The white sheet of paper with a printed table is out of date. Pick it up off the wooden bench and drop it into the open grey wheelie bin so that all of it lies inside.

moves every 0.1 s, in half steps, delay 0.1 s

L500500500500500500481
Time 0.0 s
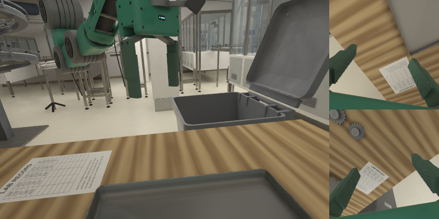C520 R377508306503600501411502545104e322482374 L494520333501600495440497420104e434497399

L488506501498502499500
L470512503492502494500
L449522509487504489500
L433530511484508487500
L425534513484508485500
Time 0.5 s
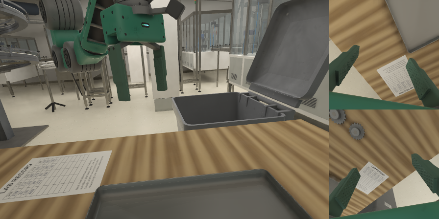C520 R377508306503600501411502545104e322482374 L484525334508599487437495423085e426508406

L420534512482508484500
L417536513481510482500e427562580
L414538511481510480500
L412538512481508480500
L413536514481508480500
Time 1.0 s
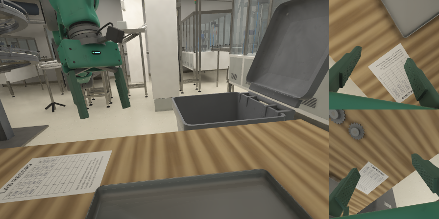C520 R377508306503600501411502545104e322482374 L459535338525591467429494430085e407526427

L413538514481510480500
L413538514481510480500
L413536514481508480500
L413536514481508480500
L419534512481508480500
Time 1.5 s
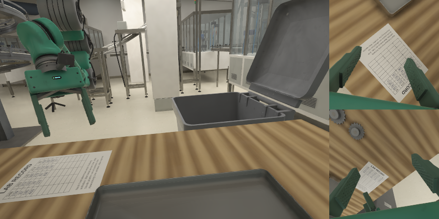C520 R377508306503600501411502545104e322482374 L438544341537579452424496436085e403530458

L427530512483506482500
L438524509486504485500
L454518505491504488500
L468514504494504491500
L484508502
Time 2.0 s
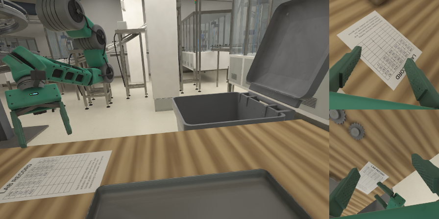C520 R377508306503600501411502545104e322482374 L423550343545568441420500439085e419526470

hold
hold
L515508486
L532520469
L543532456
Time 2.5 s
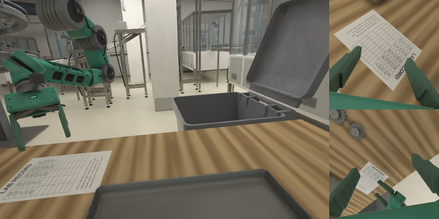C520 R377508306503600501411502545104e322482374 L426552340545568441420500439085e415528468

L546542452
L540544461
L527540475
L512530489
L503520495
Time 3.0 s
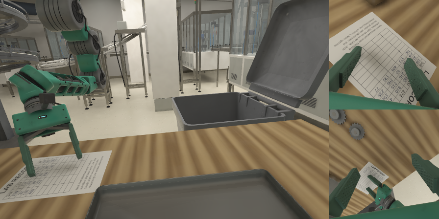C520 R377508306503600501411502545104e322482374 L434563332545568441420500440085e408533463

hold
L500506500
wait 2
L500508502502500501490
L502508500502500501490
L502510500500500500490
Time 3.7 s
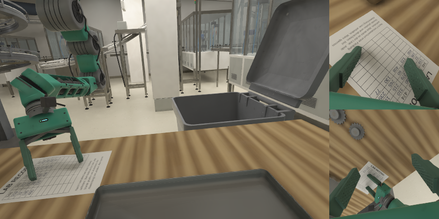C520 R377508306503600501411502545104e322482374 L435563331545567441420500440085e408533463

hold
hold
L498510500502500501490
L500510500502498501490
L500510500502500501490
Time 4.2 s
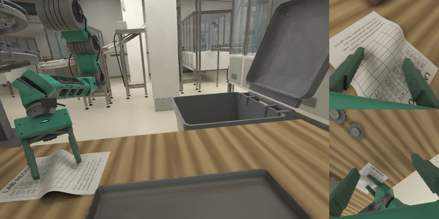C520 R377508306503600501411502545104e322482374 L435563331545567441420500440074e408533462

L500512500502500501490
L500512500
L500512500502500501490
L500512502502500501490
L500512502502500501490
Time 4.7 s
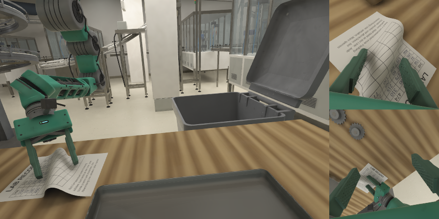C520 R377508306503600501411502545104e322482374 L435564330545567441420500439060e408533462

L500510502502500501490
L499508502502500501490
L499508502502500501490
L499504504500500500490
L499498504500500500490
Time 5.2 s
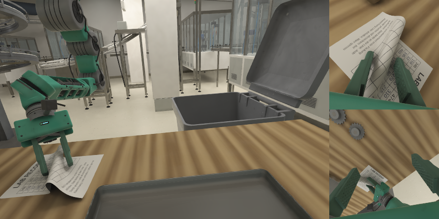C520 R377508306503600501411502545104e322482374 L435565330545567441420500440036e407533462

L499480504500500500490
L500454502500500500490
L505424505500500500490
L509404510502500500491
L515396517502498500493e491502482
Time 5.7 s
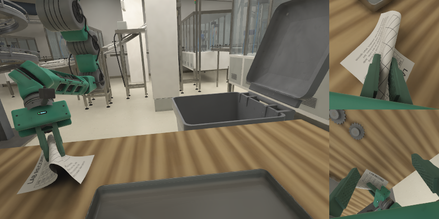C520 R377508306503600501411502545104e322482374 L436550332545567441420500440008e407532461

L520402522e489504482
L522418523500500500500e486498487
L520438522e486496493
L512466514
hold
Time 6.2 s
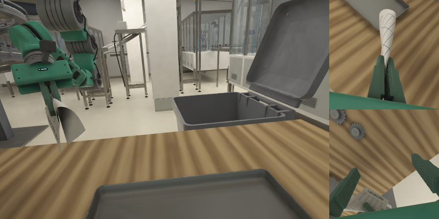C520 R377508306503600501411502545104e322482374 L440531337545567441420500440003e404532458

L502500500
hold
hold
L520500514500494500495
L544500528500488500500
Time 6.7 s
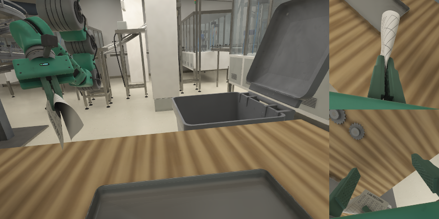C520 R377508306503600501411502545104e322482374 L442531338546567442421500438003e404532459

L569500545500482500500
L586500557500478498500
L596500565500476498500
L599498566500474498500
L597498568500474498500
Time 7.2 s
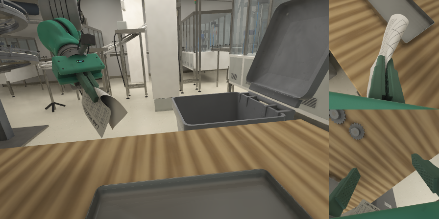C520 R377508306503600501411502545104e322482374 L464531353556567452434500424001e391530460

L596498569501474496500
L594500569501474496500
L594500571500474498500
L592498572500474498500
L590498572501474498500
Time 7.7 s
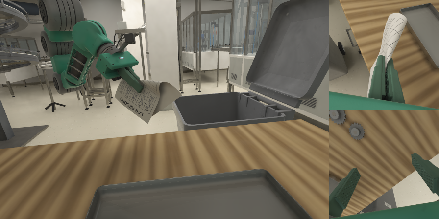C520 R377508306503600501411502545104e322482374 L489531372567566465453501412001e382532448

L588498573501474496500
L589498577501474498500
L585500578500474498500
L585498578500474498500
L584500580501474498500
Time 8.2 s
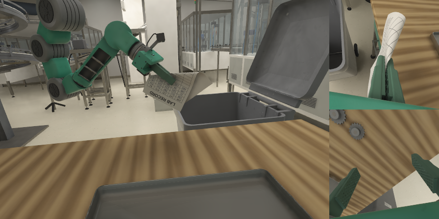C520 R377508306503600501411502545104e322482374 L514531395574565483477501403001e388536435

L582498583501474498500
L581498585501474498500
L579498585500474498500
L577498586500474498500
L576498588501474498500
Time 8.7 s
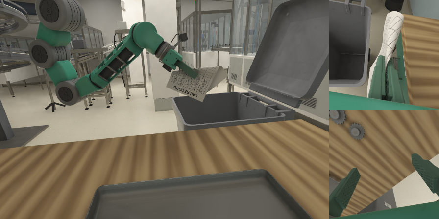C520 R377508306503600501411502545104e322482374 L535531418577564501500501400001e403538428

L572500589501474496500
L570502592501474496500
L566508593500474498500
L564514593500476498500
L561520594500476498500
